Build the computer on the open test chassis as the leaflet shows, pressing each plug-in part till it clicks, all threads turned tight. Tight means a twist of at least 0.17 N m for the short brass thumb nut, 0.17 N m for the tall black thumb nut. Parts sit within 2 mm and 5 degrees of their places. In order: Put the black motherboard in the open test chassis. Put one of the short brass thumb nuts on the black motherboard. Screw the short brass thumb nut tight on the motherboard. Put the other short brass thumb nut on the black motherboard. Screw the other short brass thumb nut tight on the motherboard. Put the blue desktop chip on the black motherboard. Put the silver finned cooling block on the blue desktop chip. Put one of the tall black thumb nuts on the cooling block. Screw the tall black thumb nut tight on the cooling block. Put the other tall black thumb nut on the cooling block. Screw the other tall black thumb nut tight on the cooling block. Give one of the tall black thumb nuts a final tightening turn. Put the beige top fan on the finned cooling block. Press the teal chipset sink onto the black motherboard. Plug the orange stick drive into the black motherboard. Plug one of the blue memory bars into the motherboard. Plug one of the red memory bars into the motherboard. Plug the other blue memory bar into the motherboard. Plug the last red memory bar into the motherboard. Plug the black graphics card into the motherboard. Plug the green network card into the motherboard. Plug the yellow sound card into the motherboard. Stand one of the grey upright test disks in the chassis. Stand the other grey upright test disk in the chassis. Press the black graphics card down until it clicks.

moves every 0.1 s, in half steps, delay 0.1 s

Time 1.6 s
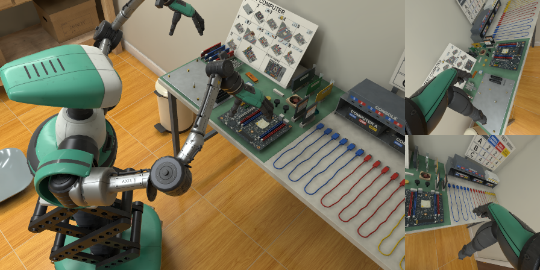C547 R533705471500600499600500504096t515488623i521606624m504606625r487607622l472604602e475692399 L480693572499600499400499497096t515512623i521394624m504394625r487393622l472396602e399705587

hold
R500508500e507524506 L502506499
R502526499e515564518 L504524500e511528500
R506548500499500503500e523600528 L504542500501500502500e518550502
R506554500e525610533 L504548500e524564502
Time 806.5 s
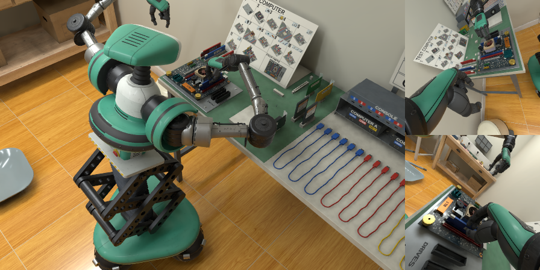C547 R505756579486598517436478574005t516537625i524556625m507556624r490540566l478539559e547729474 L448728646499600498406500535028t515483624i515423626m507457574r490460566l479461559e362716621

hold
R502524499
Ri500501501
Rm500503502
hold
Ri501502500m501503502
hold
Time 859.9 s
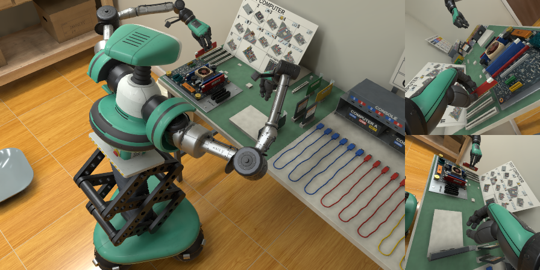C547 R555730520498600497481503598006t515537625i524557626m506557626r490540566l478539559e532722433 L496750625535593495439527575001t515460625i523445625m506444625r490458556l478459551e384713630

L453482394505502492500
L461496412504502494500
L472512436503502497500
L485522465
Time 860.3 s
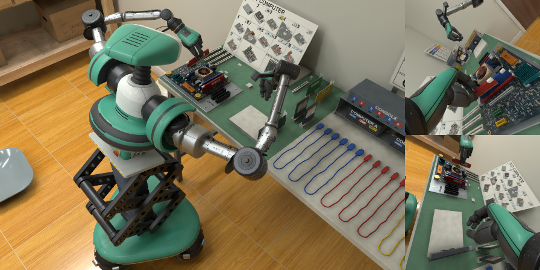C547 R555730520498600497481502598006t515537625i524557626m506557626r490540566l478539559e532722433 L487748605540591499441527576001t515460625i523445625m506444625r490458556l478459551e372716626

L495524487500500500500
hold
L500506500
hold
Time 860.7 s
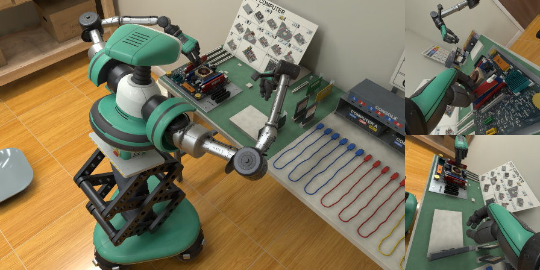C547 R555730520498600497481503598006t515537625i524557626m506557626r490540566l478539559e532722433 L486752602540591499441527576001t515460625i523445625m506444625r490458556l478459551e372717626

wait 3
L498502501
L498504501
L500506500
L499508498
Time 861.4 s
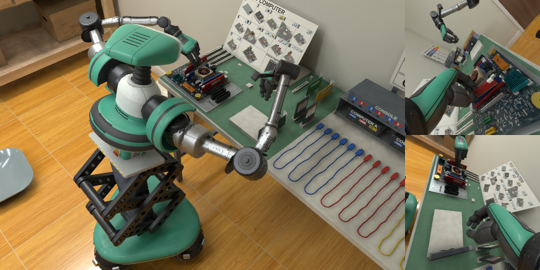C547 R555730520498600497481503598006t515537625i524557626m506557626r490540566l478539559e532722433 L486752602540591499441527576001t515460625i523445625m506444625r490458556l478459551e372717626

L499510498500498500500
L497508499
L498508501
L499506498
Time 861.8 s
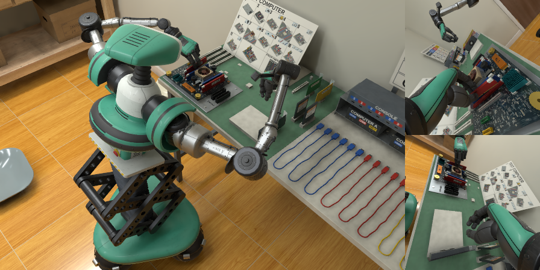C547 R555730520498600497481503598006t515537625i524557626m506557626r490540566l478539559e532722433 L486754602540591499441527576001t515460625i523445625m506444625r490458556l478459551e371718626

L499506498
L497504497498500501500
L494504496
L494502496
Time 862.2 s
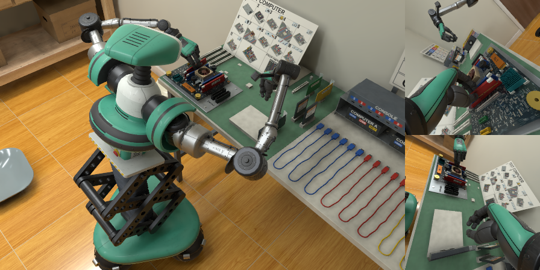C547 R555730520498600497481503598006t515537625i524557626m506557626r490540566l478539559e532722433 L486756601540592499441527576001t515460625i523445625m506444625r490458556l478459551e371718626

L494502496
L497502499497500503500
L500504500494500507500
L503506501491500510500
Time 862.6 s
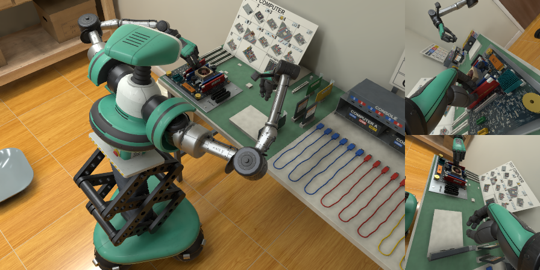C547 R555730520498600497481503598006t515537625i524557626m506557626r490540566l478539559e532722433 L485756601538592497440528575001t514460625i523445625m505444625r490458556l478459551e371718626

L503508501492500512500
L503508501492502512500
L503506501493502509500
L503504501494500507500
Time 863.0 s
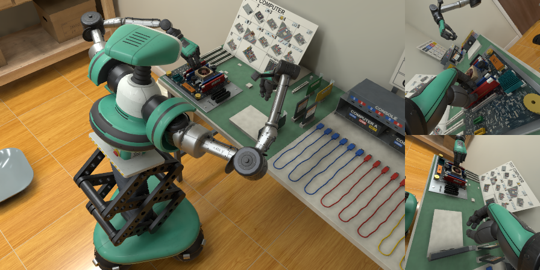C547 R555730520498600497481503598006t515537625i524557626m506557626r490540566l478539559e532722433 L486758601531595491438527574001t514460625i523445625m505444625r490458556l478459551e375716627

L503506501496500506500
L503508501
L501508502500500500500i499509497m500506498r499499500
L501508502502500499500
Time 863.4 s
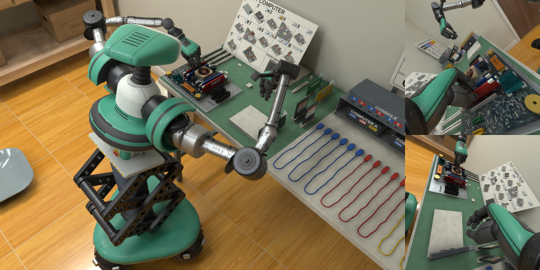C547 R555730520499600497481502598006t515537625i524557626m506557626r490540566l478539559e532722433 L486758601530595489438528573001t514461625i523445625m506445624r490458556l478459551e375716628

hold
hold
L501508502t501491497i499504498m500503499
L499506503t499500500i499500500m499500500
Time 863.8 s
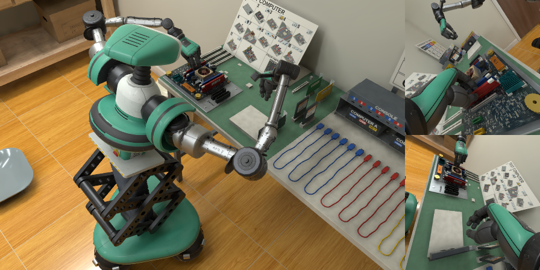C547 R555730520499600497481503598006t515537625i524557626m506557626r490540566l478539559e532722433 L486758601530595490438528573001t515461625i524445625m506444625r490457556l478459551e375716628

L498504505t500501500i500499500m500499500
L496500506t500502500i500498500m500498500
L498496505t500502500i500498500m500498500
L499490503t500503500i500498500m500498500
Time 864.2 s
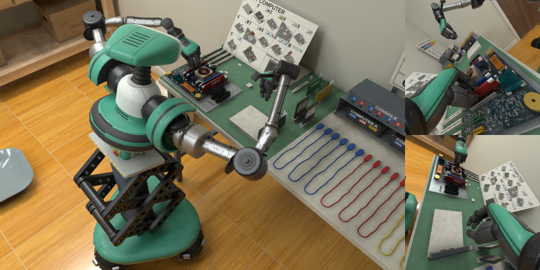C547 R555730520498600497481503598006t515537625i524557626m506557626r490540566l478539559e532722433 L485758602530595490438528574007t514463625i524441626m506441625r490457556l478459551e375716628

L499484503t500503500i500498499m500498499
L499480503t500499500i500502499m500502499
L497482503500500504500m500504499
L497486503497502510500i499505500m500504500
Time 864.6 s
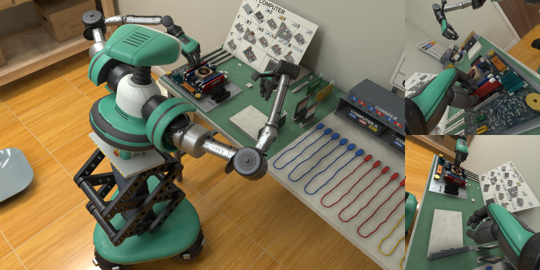C547 R555730520499600497481503598006t515537625i524557626m506557626r490540566l478539559e532722433 L485754603529595490438527574007t514464625i524441625m506441624r490457556l478459551e375715627

L500492504496504512500t501500500m500503500r500502503l500501503
L501496504495504515500r501503504
L503500503495504515500m500500501r500502506l501502506
L503500501495504515500l501501504
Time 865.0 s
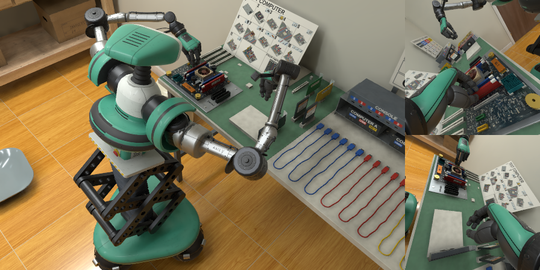C547 R555730520498600497481503598006t515537625i524557626m506557626r490540566l478539559e532722433 L485754603519597486437523574005t515463625i524444626m506444625r490460560l478460554e380712629

L502500499495504510500r500501503l500500502
L500500500497502508500r500500502l500500502e512500504
Lr500500502l501501502
Lr500500502l501501503
